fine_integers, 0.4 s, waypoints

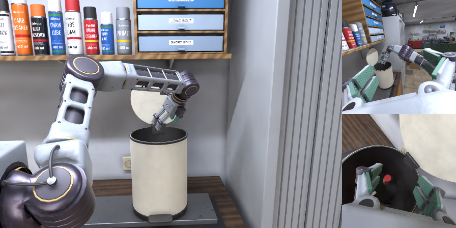R 699 -469 427, 54 35 -76, 62 -78 8, 88. L 330 102 731, 18 -98 -8, -95 -19 23, 112. Camera -425 -439 709, 98 -5 -22, -5 -100 -1
69878,-46898,42726,-26410,-9672,-10029,8808,32970,10213,73062,14947,-9792,11337,11198

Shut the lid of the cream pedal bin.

71222,-50523,45888,-23972,-11747,-13101,9759,33009,10189,73061,14947,-9799,11341,11199
